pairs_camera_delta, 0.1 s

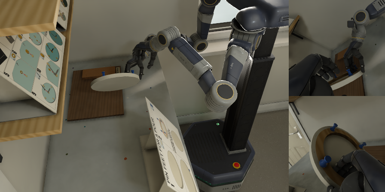R -45 -95 1437, 13 96 -25, -98 9 -18, 28, tips 17 25 124, 21 69 125, 4 68 125, -12 68 122, -28 87 110. L 5 -157 1269, -21 72 66, 50 66 -56, 50, tips 15 -14 124, 21 -79 125, 4 -80 125, -13 -80 121, -27 -82 109. Base. Camera 1088, -5 -72 -69

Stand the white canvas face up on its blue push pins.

R: position x=+21 y=-1 z=-17 rotation rx=-7.9 ry=+3.6 rz=+0.6 grip=-15 thumb thumb_x=-2 thumb_y=+38 thumb_z=-17 index index_x=-1 index_y=-23 index_z=-8 middle middle_x=+1 middle_y=-14 middle_z=-6 ring ring_x=+0 ring_y=-6 ring_z=-2 little little_x=+0 little_y=+0 little_z=+0 | L: position x=-11 y=-10 z=-2 rotation rx=-1.0 ry=+5.0 rz=+7.3 thumb thumb_x=+0 thumb_y=+0 thumb_z=+0 index index_x=+0 index_y=+0 index_z=+0 middle middle_x=+0 middle_y=+0 middle_z=+0 ring ring_x=+0 ring_y=+0 ring_z=+0 little little_x=+0 little_y=+0 little_z=+0 | base forward=+0 left=+0 turn_left=+0.0
